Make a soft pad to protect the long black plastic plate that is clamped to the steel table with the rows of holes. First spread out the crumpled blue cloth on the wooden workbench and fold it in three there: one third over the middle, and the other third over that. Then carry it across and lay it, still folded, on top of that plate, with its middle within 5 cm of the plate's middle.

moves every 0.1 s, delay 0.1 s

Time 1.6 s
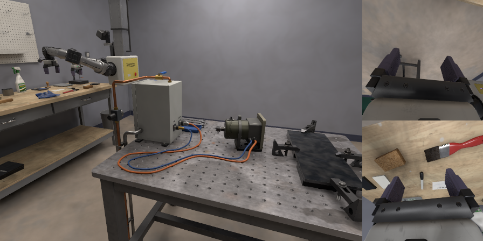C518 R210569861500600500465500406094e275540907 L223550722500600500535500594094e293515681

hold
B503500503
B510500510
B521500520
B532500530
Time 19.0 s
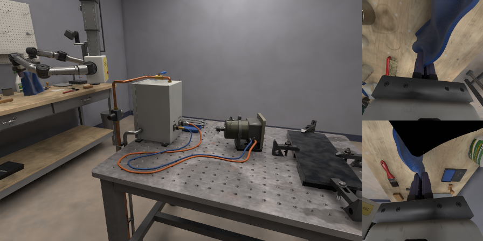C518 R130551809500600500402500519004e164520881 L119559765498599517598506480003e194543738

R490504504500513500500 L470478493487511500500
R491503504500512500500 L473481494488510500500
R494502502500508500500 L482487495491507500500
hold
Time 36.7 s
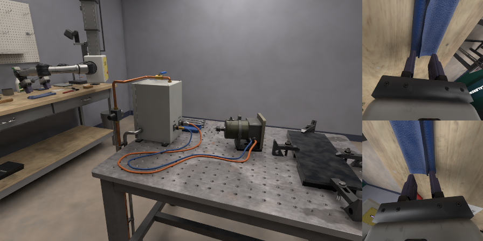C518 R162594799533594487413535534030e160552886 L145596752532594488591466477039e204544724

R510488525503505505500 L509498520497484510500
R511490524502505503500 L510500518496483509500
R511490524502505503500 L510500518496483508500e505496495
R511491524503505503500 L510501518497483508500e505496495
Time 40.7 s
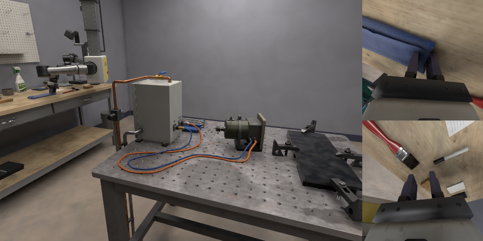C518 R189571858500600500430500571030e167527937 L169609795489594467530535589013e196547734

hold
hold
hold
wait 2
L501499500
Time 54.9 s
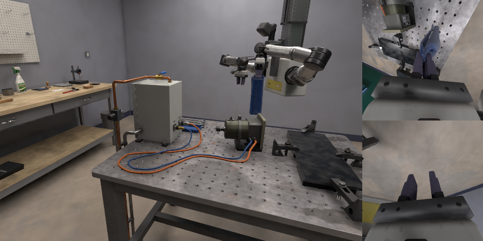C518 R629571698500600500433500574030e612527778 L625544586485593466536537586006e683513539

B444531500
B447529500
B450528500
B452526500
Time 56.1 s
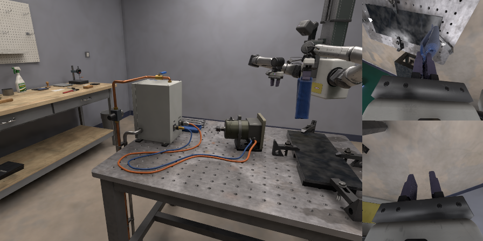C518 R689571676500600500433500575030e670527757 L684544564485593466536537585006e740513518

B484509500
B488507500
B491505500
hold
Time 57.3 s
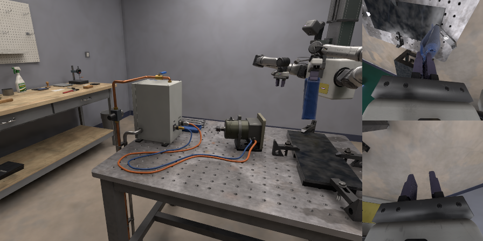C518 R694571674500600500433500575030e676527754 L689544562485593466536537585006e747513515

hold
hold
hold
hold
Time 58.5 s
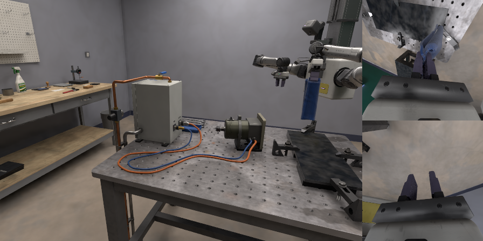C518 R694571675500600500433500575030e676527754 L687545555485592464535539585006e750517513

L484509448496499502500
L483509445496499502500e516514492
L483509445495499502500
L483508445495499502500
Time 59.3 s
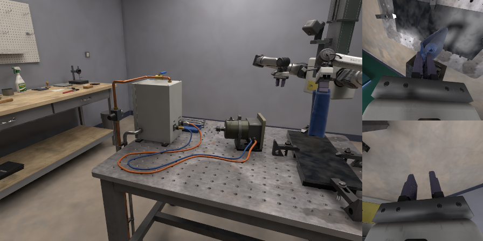C518 R694571674500600500433500575030e676527754 L673553509483587454531549581006e758528508

L483509445495499502500e498502500
L483508446495499502500e494498502
L482508446495499503500
L482510447495499503500
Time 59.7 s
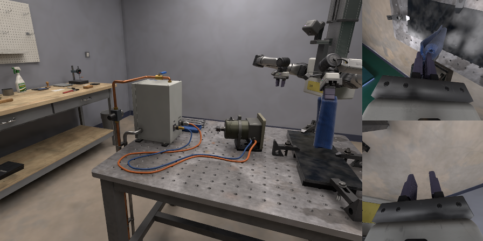C518 R694571674500600500433500575030e676527754 L666557485482584448528555579005e755529508

L484514451495499502500
L490522470495499502500
L497530491496500502500
L503534510496500502500
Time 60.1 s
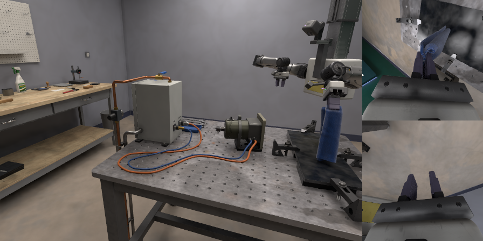C518 R694571674500600500433500575030e676527754 L662566472481580443526560576005e752532508

L507534521497500502500
L509532530498500501500e512508496
L511531534498500501500e509506497
L511532535
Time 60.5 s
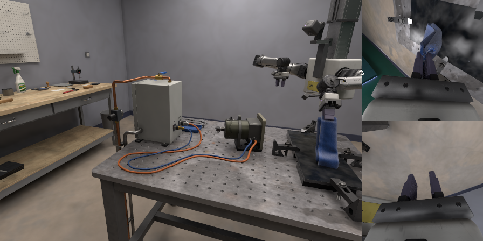C518 R694571674500600500433500575030e676527754 L666580483479577440524564573005e756536507

L512533534499500500500
L511534533
L510535532
L510535531
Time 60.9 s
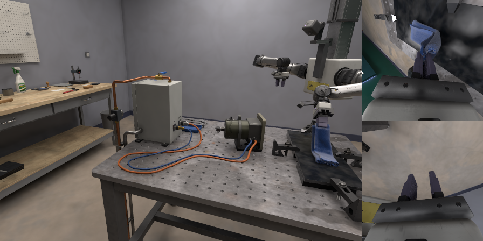C518 R694571674500600500433500575030e676527754 L670595497479577439524564573005e757540506

L510534529
L508529524
L506523518
L505520515
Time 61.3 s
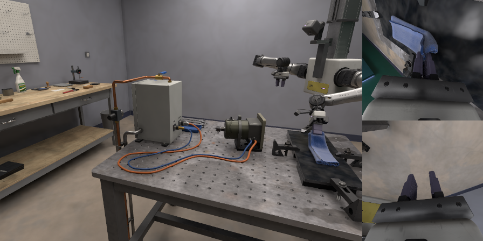C518 R694571675500600500433500575030e676527754 L674607508479577439524564573005e754543507

L505519514
L505519515
L504518514
L503511508
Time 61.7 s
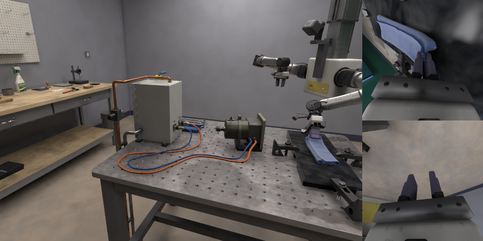C518 R694571674500600500433500575030e676527754 L676615514479577439524564573005e751545507

L501504502
hold
hold
hold
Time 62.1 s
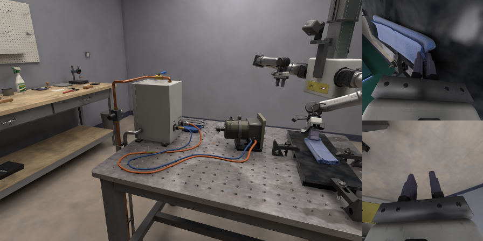C518 R694571674500600500433500575030e676527754 L676616515479577439525564573005e751546508

L500499500500500500524
L500499500
hold
hold
hold
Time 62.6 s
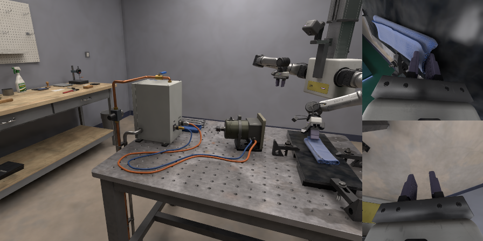C518 R694571674500600500433500575030e676527754 L676616515479577439524564573029e751545508

hold
L501497504
L504488512
L506478520501500500530
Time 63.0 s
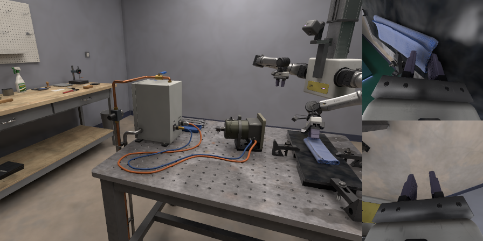C518 R694571674500600500433500575030e676527754 L677614517479577439525564573029e751545507

L507469523502500499500
L507461523504499499500
L508455523507499498500
L508454522507500497500
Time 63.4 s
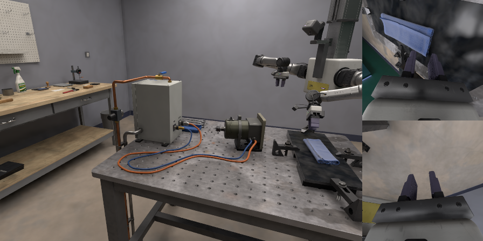C518 R694571674500600500433500575030e676527754 L681596528481582445525558578041e754541507

L507459519506500497500
L505470514505500498500
L502485507
hold
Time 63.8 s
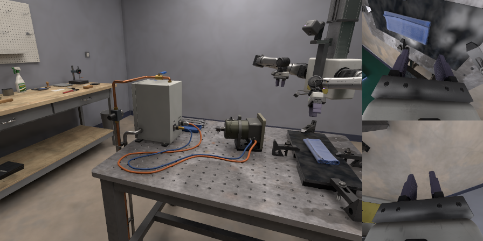C518 R694571674500600500433500575030e676527754 L682585533483585450527553580059e755538507

hold
hold
hold
hold
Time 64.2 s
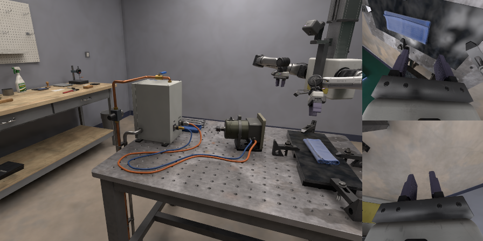C518 R694571674500600500433500575030e676527754 L682585533483585450527553580059e755538507

hold
hold
hold
hold
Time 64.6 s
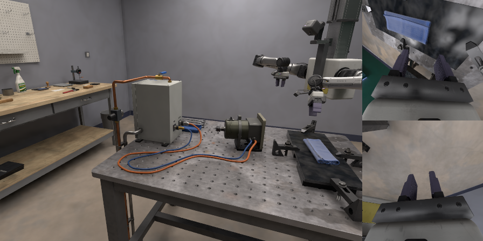C518 R694571674500600500433500575030e676527754 L682585533483585450527553580059e755538507

done
